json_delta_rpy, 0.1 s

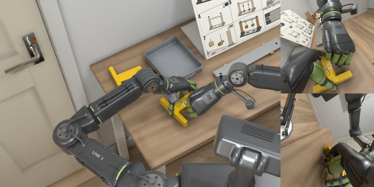R 403 86 825, 30 37 -88, -71 71 6, 10, tips 15 30 124, 15 66 125, 7 44 64, -10 42 58, -22 41 52. L 431 118 828, -15 -17 -97, -66 75 -3, 96, tips 13 13 122, 23 -109 123, 6 -106 125, -12 -102 122, -28 -101 104. Base. Camera -382 176 2139, 55 6 -84, 2 -100 -6

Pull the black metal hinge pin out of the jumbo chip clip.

{"right": {"position": {"x": -0.3, "y": -0.5, "z": -0.1}, "grip": 0.14, "thumb": {"thumb_x": -0.2, "thumb_y": 1.0, "thumb_z": 1.0}, "index": {"index_x": 0.0, "index_y": -1.3, "index_z": 0.1}, "middle": {"middle_x": 0.0, "middle_y": 0.5, "middle_z": 1.9}, "ring": {"ring_x": 0.1, "ring_y": 0.1, "ring_z": 1.5}, "little": {"little_x": 0.2, "little_y": -0.7, "little_z": 1.4}}, "left": {"grip": 0.94}}
